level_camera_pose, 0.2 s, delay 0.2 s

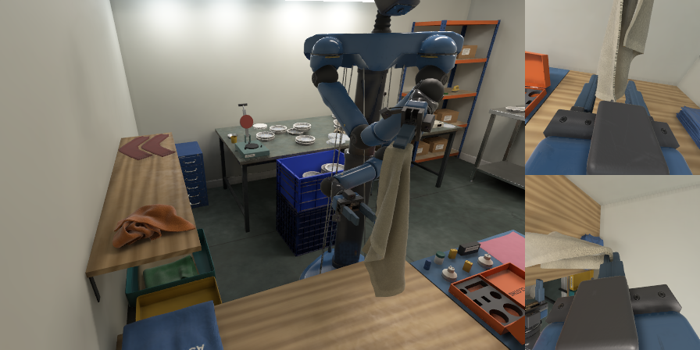R 338 252 674, -57 45 -69, -29 -89 -35, 3. L 321 540 780, 29 2 -96, -96 0 -29, 52. Base. Camera 1676, -1 44 90, 100 2 0
R585563419443545431471411465003 L580635445529502404404500471052 B500500500

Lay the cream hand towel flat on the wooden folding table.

R585563419443545431471411465000 L584638435530508405405500470052
